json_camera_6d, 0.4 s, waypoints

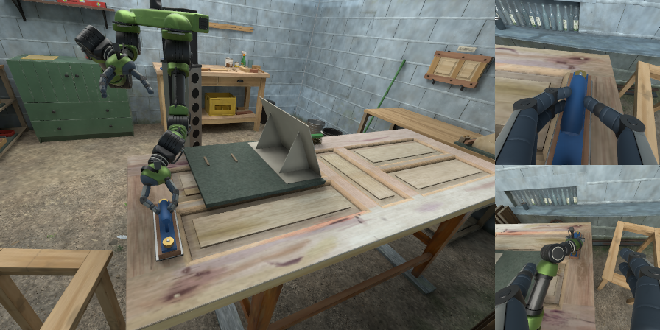R -402 -249 763, 36 88 -30, -85 19 -48, 124, tips 0 -71 146, 12 70 147, -12 70 146. L -254 133 688, 34 87 -35, -89 18 -41, 18, tips 0 16 142, 12 -17 145, -12 -21 146. Base. Camera 1373, 10 -86 -51
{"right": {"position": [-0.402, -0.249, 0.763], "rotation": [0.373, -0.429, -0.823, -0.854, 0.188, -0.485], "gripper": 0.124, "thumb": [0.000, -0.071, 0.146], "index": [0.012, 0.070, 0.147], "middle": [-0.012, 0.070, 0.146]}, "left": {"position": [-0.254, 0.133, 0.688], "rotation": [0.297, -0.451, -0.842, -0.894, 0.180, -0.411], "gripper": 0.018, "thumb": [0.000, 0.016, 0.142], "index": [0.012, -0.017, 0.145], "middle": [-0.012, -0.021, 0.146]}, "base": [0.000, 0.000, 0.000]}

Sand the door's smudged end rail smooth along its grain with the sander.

{"right": {"position": [-0.402, -0.247, 0.763], "rotation": [0.373, -0.428, -0.823, -0.854, 0.188, -0.485], "gripper": 0.124, "thumb": [0.000, -0.071, 0.146], "index": [0.012, 0.070, 0.146], "middle": [-0.012, 0.070, 0.146]}, "left": {"position": [-0.262, 0.134, 0.707], "rotation": [0.304, -0.432, -0.849, -0.894, 0.179, -0.411], "gripper": 0.003, "thumb": [0.000, -0.008, 0.131], "index": [0.012, 0.003, 0.137], "middle": [-0.012, 0.002, 0.137]}, "base": [0.000, 0.000, 0.000]}
